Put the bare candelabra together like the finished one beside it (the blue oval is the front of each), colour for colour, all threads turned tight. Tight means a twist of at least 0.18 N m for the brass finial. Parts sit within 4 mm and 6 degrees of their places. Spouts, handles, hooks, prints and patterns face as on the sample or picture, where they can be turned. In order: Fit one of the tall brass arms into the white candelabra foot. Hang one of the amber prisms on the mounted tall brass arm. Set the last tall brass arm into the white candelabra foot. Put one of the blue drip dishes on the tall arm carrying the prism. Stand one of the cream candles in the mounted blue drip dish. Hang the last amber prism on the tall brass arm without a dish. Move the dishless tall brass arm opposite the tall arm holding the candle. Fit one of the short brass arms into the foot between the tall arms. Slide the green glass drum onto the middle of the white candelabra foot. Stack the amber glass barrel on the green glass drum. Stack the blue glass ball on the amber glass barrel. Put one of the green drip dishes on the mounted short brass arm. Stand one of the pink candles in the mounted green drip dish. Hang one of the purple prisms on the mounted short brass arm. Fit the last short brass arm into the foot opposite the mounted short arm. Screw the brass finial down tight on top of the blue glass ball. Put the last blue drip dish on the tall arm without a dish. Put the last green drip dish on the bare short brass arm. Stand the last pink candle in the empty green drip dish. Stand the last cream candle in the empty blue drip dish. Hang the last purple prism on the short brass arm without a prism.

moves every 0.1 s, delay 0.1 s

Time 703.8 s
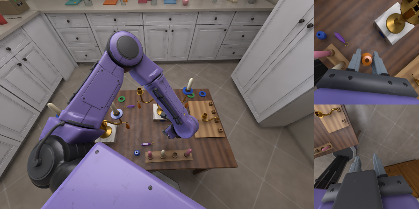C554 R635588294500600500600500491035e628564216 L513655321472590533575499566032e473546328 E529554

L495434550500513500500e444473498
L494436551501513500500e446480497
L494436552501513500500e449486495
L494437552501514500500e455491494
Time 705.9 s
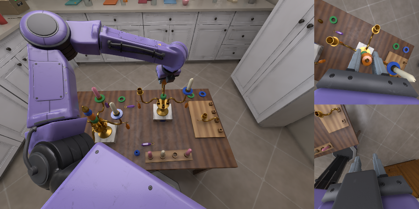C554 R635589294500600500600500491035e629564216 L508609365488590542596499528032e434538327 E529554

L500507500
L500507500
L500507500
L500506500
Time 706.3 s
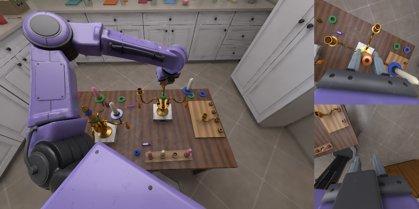C554 R635589294500600500600500491035e628564216 L508611365488590542596500528032e435538328 E529554

hold
hold
hold
L499501499
L499510499
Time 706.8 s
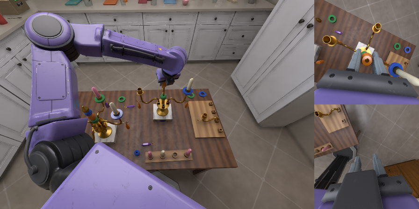C554 R635589294500600500600500491035e628564216 L508612365488590542596500528032e435539328 E529554

L499521499
L499531500e505513507
L499536499499500501500e506516509
L499535499e507516508
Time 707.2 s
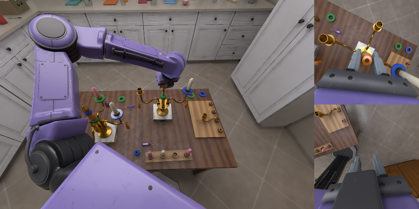C554 R635589294500600500600500491035e628564216 L508618365488590543596499528032e436541329 E529554

L499532499e507514507
L499526499
L499520499
hold
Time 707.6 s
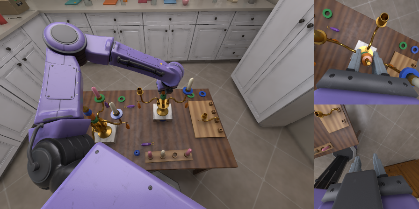C554 R635588294500600500600500491035e628564216 L508629365488590542596500528032e438545332 E529554

L499505499
hold
hold
L499500499500500500516
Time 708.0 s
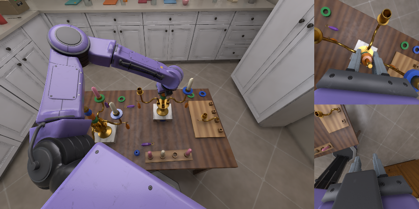C554 R635588294500600500600500491035e628564216 L508632365488590542596500528032e439546332 E529554

hold
L499500499
hold
L500498499
L502487494
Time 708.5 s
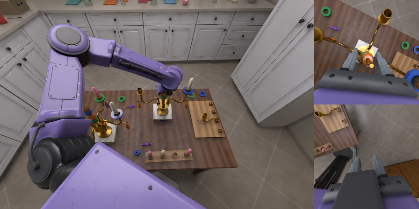C554 R635588294500600500600500491035e629564216 L508632365488590542596500528048e439546332 E529554

L503475489
L505464483500497500500e500481492
L506460480500493500500
L507464472501484501500
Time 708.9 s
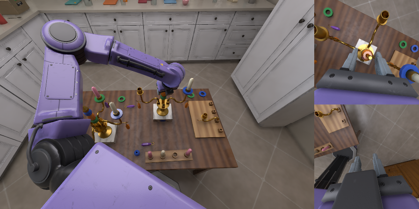C554 R635588294500600500600500491035e628564216 L508625362487590542596500529048e438543331 E529554

L507471465502475502512
L505482456503468503500
L501490451504464503500e543468476
L494498447503463503500e540473475
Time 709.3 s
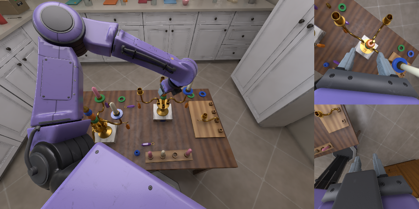C554 R635589294500600500600500491035e629564216 L511615351476589539586500551060e447532325 E529554

L489502446503462503500e535477475
L482507446502462504500e531480476
L479511446502462504500e526484478
L474515447501462505500e521488482
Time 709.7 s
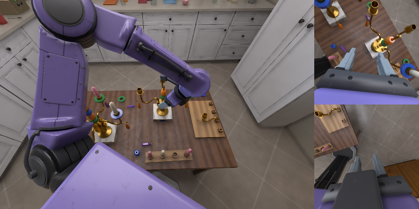C554 R635588294500600500600500491035e628564216 L508614333458586529557500582060e459523317 E529554

L471519448501462505500e515492486
L467523450500462505500e510496491
L465527452500463504500e506499497
L462532455500462504500e502504504
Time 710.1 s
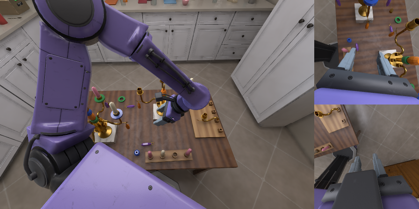C554 R635588294500600500600500491035e628564216 L499620316445583509516500599060e465520312 E529554

L460537458499463504500
L459544462498463504500
L458549467498463504500
L459557473498464504500e498532529
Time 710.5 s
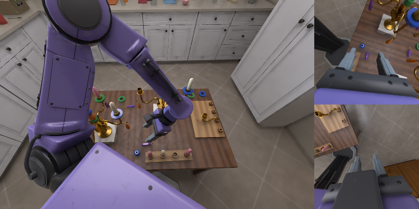C554 R635588294500600500600500491035e628564216 L486632301443581484473500596060e466522314 E529554

L461563479498466504500e498541534
L468566486498471503500e500549535
L475565492498476502500e501552532
L484556496499483501500e503547524
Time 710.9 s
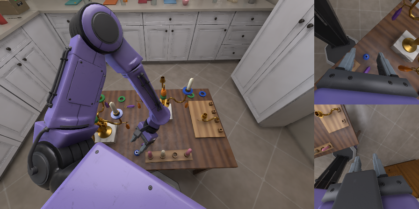C554 R635588294500600500600500491035e629564216 L473653293451577460437500578060e465535325 E529554

L490544498500489500500e503538516
L496527499501494500500e502523509
Le501511504
hold
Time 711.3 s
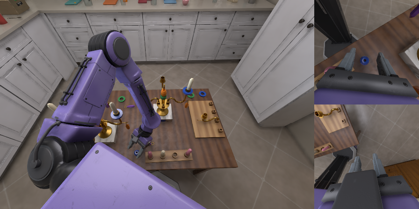C554 R635588294500600500600500491035e628564216 L468669291457576451425500566060e466549331 E529554

hold
hold
L501510500
L501521501500500499500
L501529501
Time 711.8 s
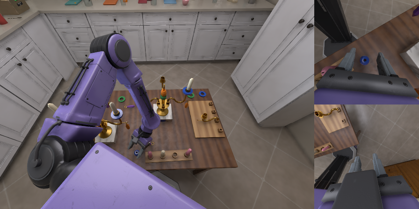C554 R635589294500600500600500491035e629564216 L469671292457576451425500566060e467550332 E529554

L500530501
L500527500
L500522500
L501514500
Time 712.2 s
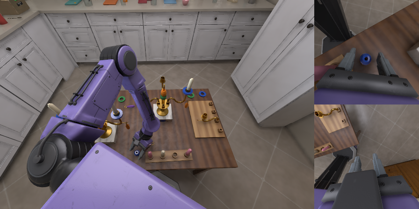C554 R635589294500600500600500491035e628564216 L469681292458576451425500566060e470559333 E529554

hold
hold
hold
L500500500500500500460
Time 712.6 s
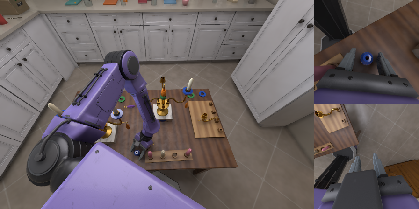C554 R635589294500600500600500491035e628564216 L469685292458577451425500566060e471563334 E529554

L500500500500500500460
L500500500500500500460
L499500500500500500490
L499500500500500500490
L499500500500500500490
hold
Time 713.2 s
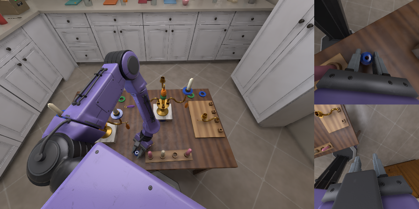C554 R635589294500600500600500491035e628564216 L469685292458577451425500566035e471562334 E529554

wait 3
L500486500
L501472501500502500500
L504456508500508500500e493460492
L508447517500516500500e495454487
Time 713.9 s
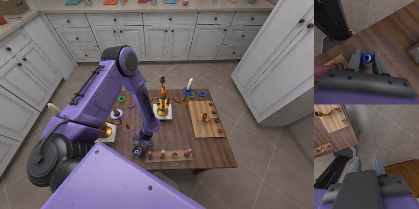C554 R635589294500600500600500491035e629564216 L469679292458577452426500567035e470559333 E529554

L514441530500523501500e497451483
L519438541500529501500
L523437549500532501500
L526438554500533501500
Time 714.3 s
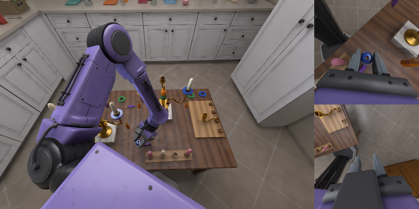C554 R635589294500600500600500491035e629564216 L474659303447577465446500584035e469543328 E529554

L528440556500534501500e498468479
L529441557500534501500
L530442558500534501500
L531442559500534501500
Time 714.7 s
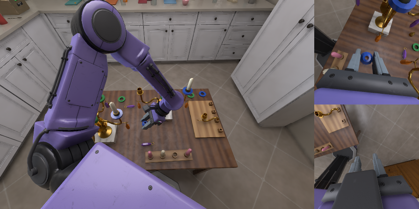C554 R635588294500600500600500491035e628564216 L483639321437577488482500598035e468530321 E529554

L532443559500535501500e494485488
L533443560500535501500e491489493
L533445561500536500500
L533448561501537500500
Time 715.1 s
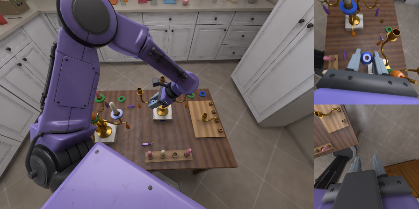C554 R635588294500600500600500491035e628564216 L494620341437577513522501598035e466524316 E529554

L532456557501536500500
L529466551501533500500e487506509
L523483538501527500500e489510512
L515497526501520500500e491511512
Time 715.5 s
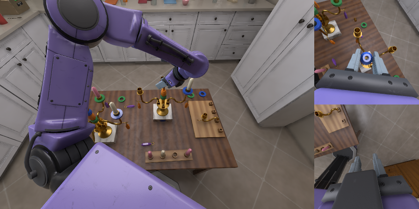C554 R635588294500600500600500491035e628564216 L504606360448577537558501581035e462524317 E529554

L508504514500512500500
L503504506500506500500
L501501501
hold
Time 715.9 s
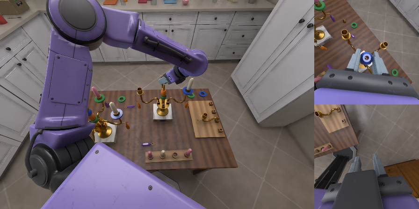C554 R635588294500600500600500491035e628564216 L507606365453577544569501572035e460526320 E529554

hold
hold
L500501500
L499504500
L499506500
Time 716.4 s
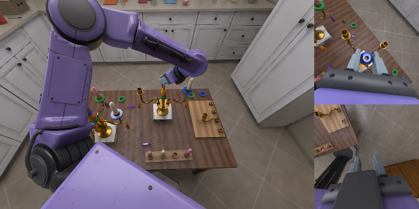C554 R635588294500600500600500491035e628564216 L507607364454577544569501572035e460527320 E529554

L499507500
L499507500
L499507500
L500507500
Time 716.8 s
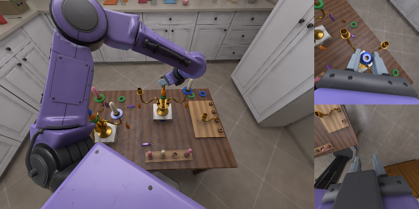C554 R635588294500600500600500491035e628564216 L506609365453577544569501572035e460527320 E529554

L500507500
L500507500
L500505500
L500503500
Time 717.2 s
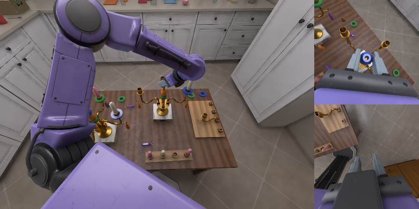C554 R635588294500600500600500491035e628564216 L506611365454577544569500572035e461528321 E529554

hold
hold
hold
L499511500
L499522499
